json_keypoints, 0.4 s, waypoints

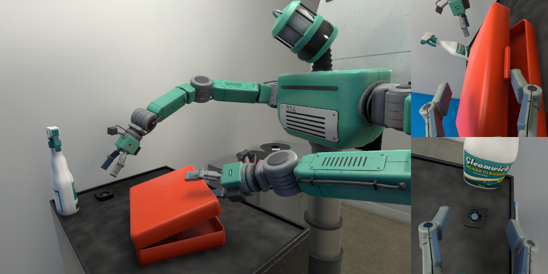R 791 -144 1052, 65 25 -72, 36 -93 0, 85. L 551 165 1076, 66 -69 -30, -63 -28 -73, 88. Base. Camera 700 733 1340, -28 -93 -23, -95 30 -6
{"right": {"points": [712.6, -173.7, 1138.3, 772.2, -95.0, 1052.3, 809.8, -192.7, 1052.7]}, "left": {"points": [471.6, 248.2, 1112.2, 517.0, 150.1, 1037.3, 584.3, 180.5, 1115.5]}, "base": [0.0, 0.0, 0.000]}

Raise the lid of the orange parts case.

{"right": {"points": [712.5, -173.8, 1137.7, 772.1, -95.2, 1051.7, 809.8, -192.9, 1052.2]}, "left": {"points": [483.0, 231.1, 1156.4, 524.1, 151.2, 1061.2, 587.5, 153.3, 1144.3]}, "base": [-0.1, 0.1, 0.000]}
